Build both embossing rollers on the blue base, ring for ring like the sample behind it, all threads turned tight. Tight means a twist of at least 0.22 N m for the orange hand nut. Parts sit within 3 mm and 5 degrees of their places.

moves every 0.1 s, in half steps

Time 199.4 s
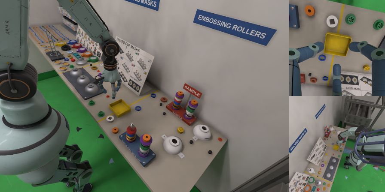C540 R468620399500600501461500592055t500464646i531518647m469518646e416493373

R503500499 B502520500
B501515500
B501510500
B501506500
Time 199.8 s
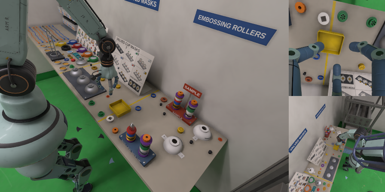C540 R464620404500600500461500592055t500464646i531518647m469518646e411493379

hold
hold
hold
hold
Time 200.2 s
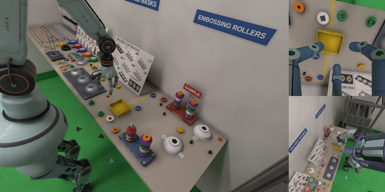C540 R464620405500600501461499592055t500464646i531518647m469518646e411493380

hold
R502506487500514500500i499500500
R504510472500528500500t500503500i495497499m505497499
R506514466500534500500t500499500i499500500m500499500
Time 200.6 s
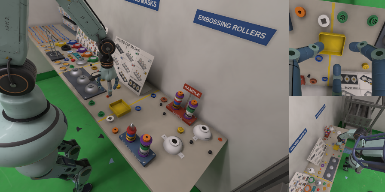C540 R464621403500600501468499595055t500464646i530518647m469518646e412493379

R505518467500534500500t500501500i501500500
R503522471500534500500
R503524473500534500500m499501500
R503528473500534500500
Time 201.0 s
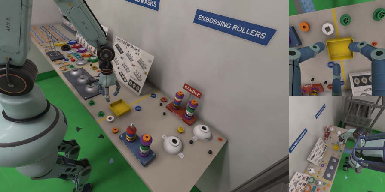C540 R466626395500600501497499600053t500465646i530517647m470517646e415494379

R504530476499534502500
R503530481497534501500
R504532483498534499500
R501534484500536500500
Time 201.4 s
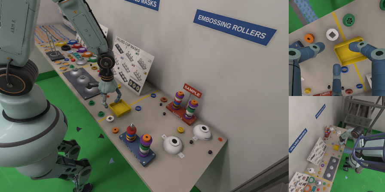C540 R466633391500600500523500597054t500465646i530517647m470517646e421496380

R502536487500536500500
R502536489500534500500
R501536491500534500500
R500536493500534500500
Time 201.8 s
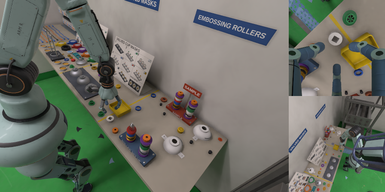C540 R467641388499600500548500588054t500465646i530517647m470517646e429500381

R501538496499534497500
R501536496499534497500
R499536497500532500500
R501540498500522500500
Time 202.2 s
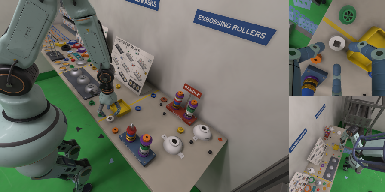C540 R467648387500600500567500574054t500465646i530517647m470517646e437505383

R501538498
R500524500500502500500
R500508500
hold
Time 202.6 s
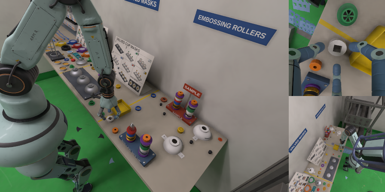C540 R467655387500600500572500569054t500465646i530517647m470517646e442509384

hold
R503514502
R506528502
R504532501
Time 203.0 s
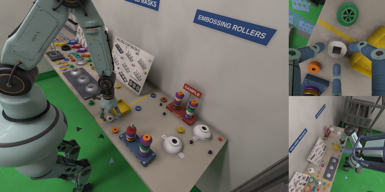C540 R468658387500600500572500570054t500465646i530517647m470517646e444511385

R500526500
R500516500
hold
hold
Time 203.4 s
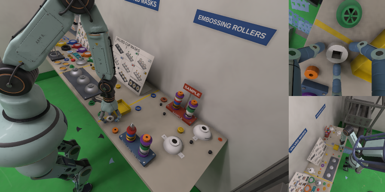C540 R468662387500600500572500570054t500465646i530517647m470517646e448514386

hold
Rt500504500i496498500m504498500
hold
Rt500504500i496498500
Rt500504500i496498500m504498500
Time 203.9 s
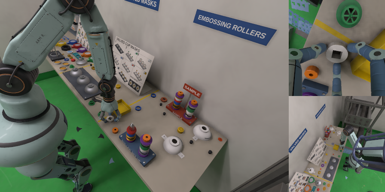C540 R468662387500600500572500570046t500469646i527515647m473516646e448514386

Rt500504500i496498500m504498500
Rt500504500i496498500m504498500
Rt500499500i501500500m504498500
Rt500502499i497497499m502498499
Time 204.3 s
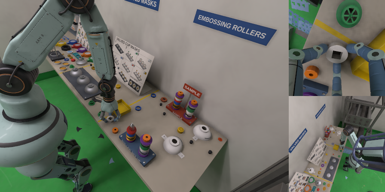C540 R468662387500600500572500570041t500471647i525515647m476514647e448514386

Rt500508498i490494496m508495497
Rt500513496i483491493m513492494
R500486500t500514495i483490492m515491493
R500462500
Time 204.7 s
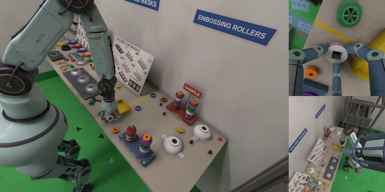C540 R468660387500600500572500570038t500472646i523514646m477513646e447513386

R500442500500494500500t500509497i490492496m510494496
R501432498500482500500t500510496i488491495m512494495
R503432495500472500500t500511496i486490494m514493494
R508434491500466500500t500513495i484490493m515491493
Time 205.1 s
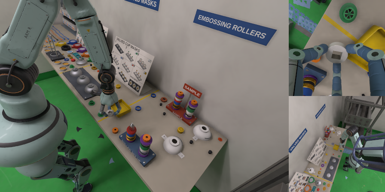C540 R468646387500600500563500578038t500472646i524514646m477513646e435503382

R514436486500462500500
R519440482500462500500
R523444477499462502500
R529448471499462502500
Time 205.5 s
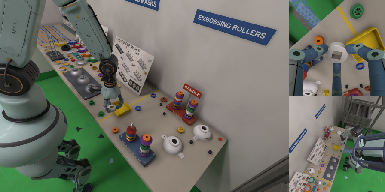C540 R472633383500600500538499593038t500473646i523514646m477513646e424497377

R535456465500462500500
R540462462500462500500
R543470457498462499500
R545478453498464499500
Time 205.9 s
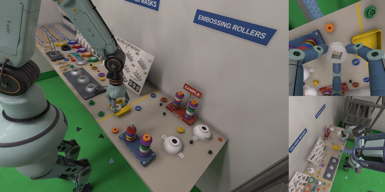C540 R480624375500600501510499600038t500473646i523514646m477513646e423496374

R547484454498464499500
R548490453497462501500
R549494451498462499500
R548498453500462500500
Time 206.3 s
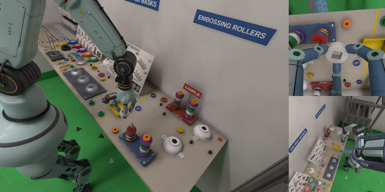C540 R489622366500600500485499599038t500473646i523514646m477513646e428498370

R544502455498464499500
R538508460498468499500
R526508472498476499500
R512504489i485489493m515492494
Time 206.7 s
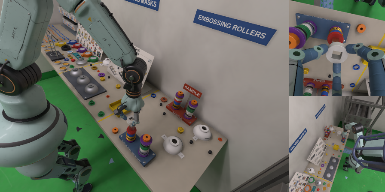C540 R499623356500600501460499592038t500473646i523514646m477513646e435502367

hold
hold
hold
R500510500
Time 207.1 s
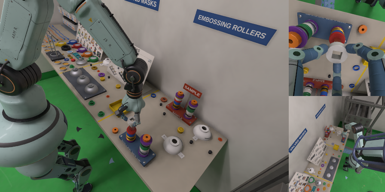C540 R499623356500600500458500591038t500473646i524514646m478513646e435502367

R499522502
R499526502500502500500
R500526500
R500526500
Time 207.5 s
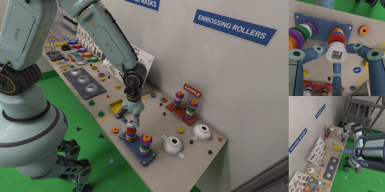C540 R499628356500600500459500591038t500473646i524514646m478513646e438504367

R500530500
R500536500
R498540499
R498526499m514491494
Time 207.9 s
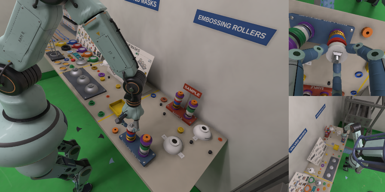C540 R500636356500600500459500591038t500473646i524514646m477514646e443507366

hold
hold
hold
Rt500507498i492495497m507495497
Rt500501500i500500501m501500500
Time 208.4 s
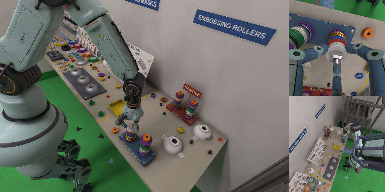C540 R500637356500600500459500591038t500472646i524514646m477513646e444507366

Rt500498500i502501500m498501500
Rt500496500i504502500m497502500
Rt500491500i508504500m492505500
Rt500491500i508504500m491505500
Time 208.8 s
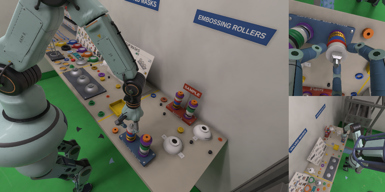C540 R499637356500600500459500591045t500469647i526516647m474515646e444507366

Rt500494500m494503500
Rt500498500
Ri501500500
hold
R500488500
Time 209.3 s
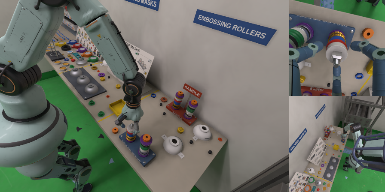C540 R499637356500600500459500591060t500462647i533519647m467519646e444507366

R502466501
R496444514
R482430534
R469442558500502500500
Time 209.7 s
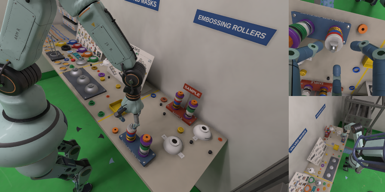C540 R499628358501600500459500591060t500462647i533519647m467519646e435502368

R459472581
R453494593502502501500
R451500597502502501500
R449500596502502501500
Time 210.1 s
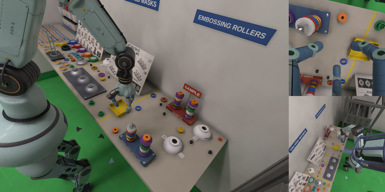C540 R488622378501600500461501592060t500462647i533519647m467519646e425497375

R449500596502502501500
R451500597502502501500
R451502597502502501500
R449502598502502501500
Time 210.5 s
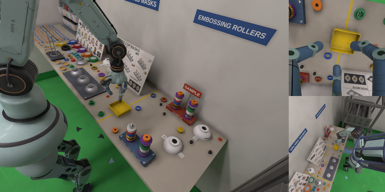C540 R476622399501600499462501593060t500462647i533519647m467519646e419496381

R449500596502504501500
R449500596
R449500598503502502500
R451500600503502502500
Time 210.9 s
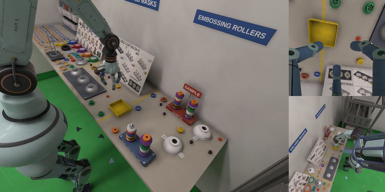C540 R466622418501600499464501593060t500462647i533519647m467519646e415496386

R451502597502502501500
R449502598502502501500
R449500598
R449500598502502501500
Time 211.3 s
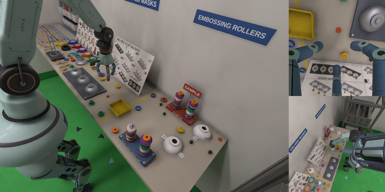C540 R455622439501600499466501594060t500462647i533519647m467519646e414497394

R451502597502504501500
R449502598
R449500598
R449500598503502502500
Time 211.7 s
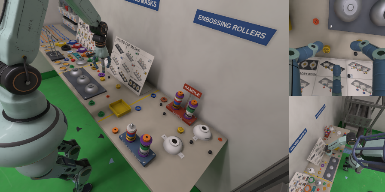C540 R442622462501600499468501595060t500462647i533519647m467519646e413501404

R449502598
R451502597502502501500
R451500597502502501500
R449500596502504501500
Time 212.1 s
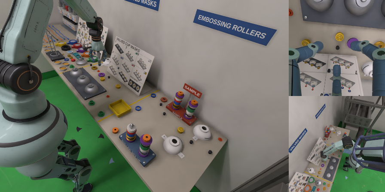C540 R432622481501600500469501595060t500462647i533519647m467519646e410508416

R449500596
R451504597502502501500
R451510597
R451520592502502501500
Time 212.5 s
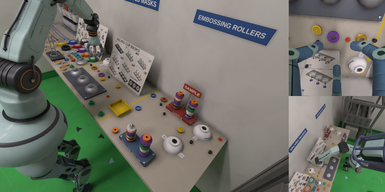C540 R419623505500600500471500596060t500462647i533519647m467519646e406518430

R453536589
R460556579502502501500
R465574568502504501500
R474588550
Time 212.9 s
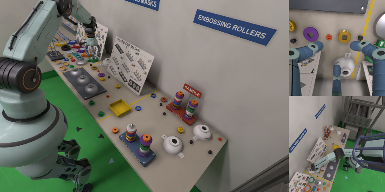C540 R410634522500600499473501596060t500462647i533519647m467519646e402535444

R484600532
R493592517503502499500
R498574506
R500546500
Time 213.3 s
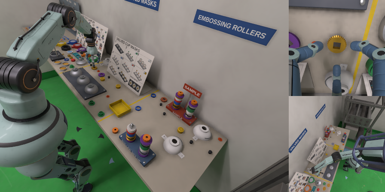C540 R407653527500600500474500597060t500462647i533519647m467519646e401549451

R500520500
R500504500500500500500
hold
hold
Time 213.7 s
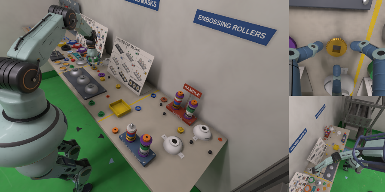C540 R407656527500600500474500597060t500462647i533519647m467519646e401550451

R502514501
R503526502
R503530502
R502524501
